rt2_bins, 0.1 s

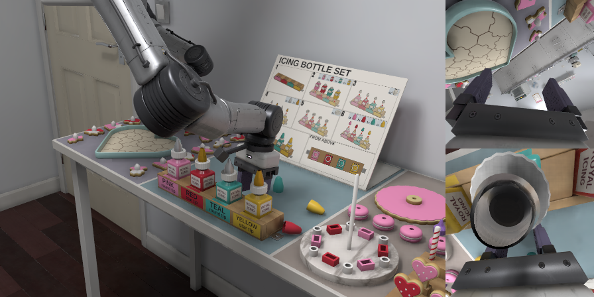R 371 -156 42, -10 -10 -99, -70 71 0, 46. L 114 180 140, -50 -59 -64, 18 -79 59, 94. Base. Camera 363 -1196 570, -6 92 -38, 100 6 0

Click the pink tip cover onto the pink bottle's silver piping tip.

0 128 128 123 128 128 128 138 128 128 128 128 128 128 0 128 128 128
